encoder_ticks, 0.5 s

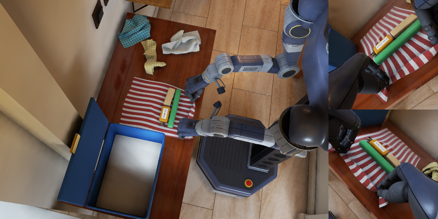R joints 0 -9 -22 109 4 -64 4, 373 -27 18, -6 16 -99, 94 34 -1, 0, tips 14 42 125, 22 52 126, 2 48 125, -12 47 121, -27 49 110. L joints 36 -24 -38 116 -9 -58 -10, 374 128 16, 2 0 -100, -99 11 -2, 0, tips 15 -42 125, 20 -50 126, 4 -47 126, -13 -46 122, -27 -49 109. Torso joints 618. Base. Camera 402 538 1233, 7 -37 -93, -97 -23 2
2043,1940,1796,3294,2092,1324,2094,0,14,42,125,22,52,126,2,48,125,-12,47,121,-27,49,110,2457,1775,1617,3362,1949,1384,1940,0,15,-42,125,20,-50,126,4,-47,126,-13,-46,122,-27,-49,109,618,0,0,2048

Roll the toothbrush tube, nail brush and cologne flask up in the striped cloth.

2043,1941,1796,3294,2092,1324,2095,0,19,75,108,19,31,116,5,40,120,-12,47,121,-27,49,110,2457,1775,1619,3356,1950,1389,1939,0,19,-74,109,19,-32,117,5,-38,121,-13,-47,122,-27,-49,109,618,0,0,2048
